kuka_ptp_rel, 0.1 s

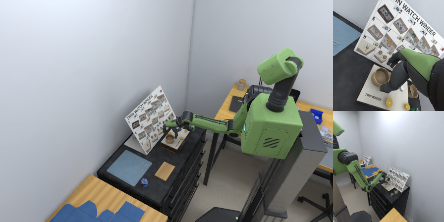R joints 4 17 101 -71 29, 504 -295 992, 0 0 -100, 91 -42 0, 68, tips 15 5 125, 24 88 125, 6 88 126, -10 40 66. Torso joints 926. Base. Camera 354 791 2147, 12 -75 -66, -98 -18 2

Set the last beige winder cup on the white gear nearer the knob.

PTP_REL {A1 -0.09, A2 0.11, A3 0.07, A4 -0.07, A5 0.52}
GRIP(67.8)
SET_base({forward 0.0, left 0.0, turn_left -1.90})
